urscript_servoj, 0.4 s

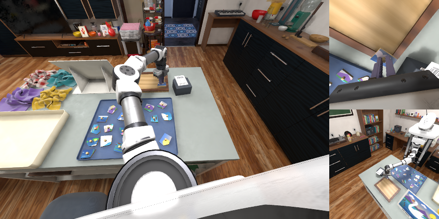R joints -14 99 111 54 70 79 -71, 898 -133 72, -1 -1 -100, 56 -83 0, 10. Torso joints 627. Base. Camera 243 -16 610, 59 -13 -80, -21 -98 0
servoj([-0.2453, 1.7290, 1.9297, 0.9486, 1.2179, 1.3829, -1.2361])
rq_move(231)
set_torso([0.627])
set_base([0.000, 0.000, 0.0000])

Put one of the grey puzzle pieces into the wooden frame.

servoj([-0.2095, 1.7128, 1.9309, 0.8684, 1.2203, 1.3960, -1.1959])
rq_move(255)
set_base([0.000, 0.000, -0.0001])
